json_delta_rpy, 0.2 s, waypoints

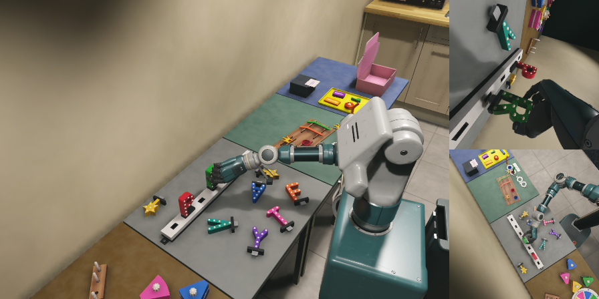R 558 -368 121, 87 -24 -42, 26 97 -1, 33, tips 15 12 124, 15 76 125, 6 45 63, -10 43 56, -22 41 51. Base. Camera 125 501 1045, 31 -70 -64, -93 -38 -4

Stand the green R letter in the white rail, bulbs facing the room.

{"arm": {"position": {"x": 1.5, "y": -0.2, "z": -5.0}, "rotation": {"roll": -0.4, "pitch": -0.4, "yaw": 0.5}, "grip": 0.19, "thumb": {"thumb_x": 0.1, "thumb_y": 12.6, "thumb_z": -1.0}, "index": {"index_x": 0.9, "index_y": -11.2, "index_z": -1.4}, "middle": {"middle_x": 0.0, "middle_y": -0.7, "middle_z": -0.1}, "ring": {"ring_x": -0.1, "ring_y": -0.2, "ring_z": 0.1}, "little": {"little_x": 0.5, "little_y": -0.4, "little_z": 0.3}}}
